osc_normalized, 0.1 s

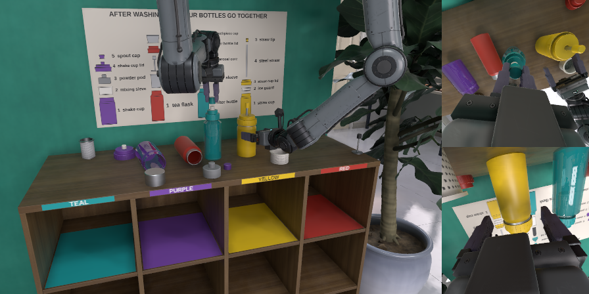R 372 -108 1004, 97 20 -14, -20 98 0, 94. L 435 47 1139, 23 -12 -97, -45 -89 0, 24. Base. Camera -744 362 1354, 91 -27 -32, -29 -96 0

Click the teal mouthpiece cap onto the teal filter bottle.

[0.000, 0.000, 0.000, 0.000, 0.000, 0.000, -1.00, -0.001, -0.006, -0.019, 0.000, 0.000, 0.000, 1.00, 0.000, 0.000, 0.000]
